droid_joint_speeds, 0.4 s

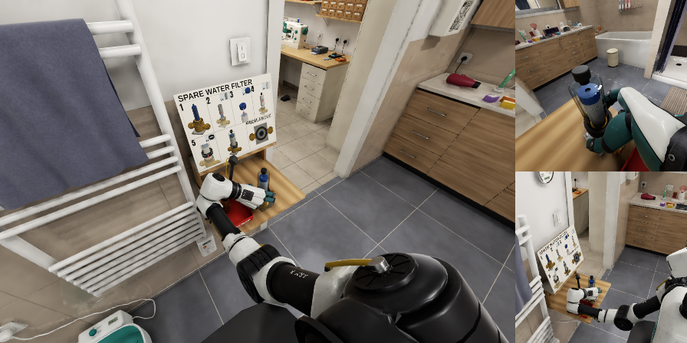R joints 31 -3 57 -56 -105 164, 488 -369 67, 33 -62 -71, -88 -47 0, 70, tips 15 4 124, 24 89 125, 6 89 126, -10 40 62, -22 39 55. Torso joints 378. Base. Head -35 43. Camera 70 -50 684, 59 -42 -69, -57 -82 1

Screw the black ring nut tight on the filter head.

[-0.46, 0.00, 0.70, -0.12, 0.50, -0.65, 0.27, 0.000, 0.000, 0.000, 0.000, 0.000, 0.000, 0.000, 0.000, 0.000, 0.000, 0.000, 0.003, 0.000, -0.001, 0.003, 0.000, 0.000, 0.000, 0.000, 0.00, 0.00]
